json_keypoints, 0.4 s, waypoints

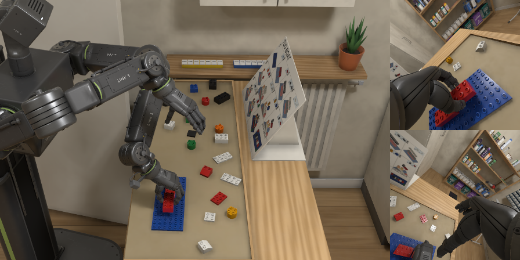R 537 -11 331, 0 0 -100, 100 0 0, 81, tips 13 -10 103, 18 89 104, 3 90 105, -11 90 102, -24 88 86. L 501 -58 60, 0 0 -100, -97 -23 0, 27, tips 13 -18 104, 20 -57 105, 6 -57 105, -8 -36 47, -18 -35 43. Base. Camera 822 -1021 1172, -19 75 -64, 97 25 1
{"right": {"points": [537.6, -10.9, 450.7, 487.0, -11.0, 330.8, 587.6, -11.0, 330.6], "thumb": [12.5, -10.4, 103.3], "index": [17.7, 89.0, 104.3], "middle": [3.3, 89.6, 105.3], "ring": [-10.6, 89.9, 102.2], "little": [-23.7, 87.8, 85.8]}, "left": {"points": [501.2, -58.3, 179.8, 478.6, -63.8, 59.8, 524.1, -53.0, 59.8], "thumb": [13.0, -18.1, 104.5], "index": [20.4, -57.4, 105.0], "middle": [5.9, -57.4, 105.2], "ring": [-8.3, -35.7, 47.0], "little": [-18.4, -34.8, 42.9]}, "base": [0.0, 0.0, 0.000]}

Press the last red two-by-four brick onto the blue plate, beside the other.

{"right": {"points": [537.2, -10.9, 450.9, 486.6, -10.8, 331.0, 587.2, -10.8, 330.8]}, "left": {"points": [501.2, -58.5, 177.1, 485.8, -62.4, 57.1, 517.2, -54.9, 57.2], "thumb": [14.9, -34.0, 100.5], "index": [19.5, -50.5, 103.2], "middle": [5.3, -49.2, 102.3], "ring": [-9.1, -36.5, 47.0], "little": [-18.1, -34.8, 43.0]}, "base": [0.0, 0.1, 0.000]}
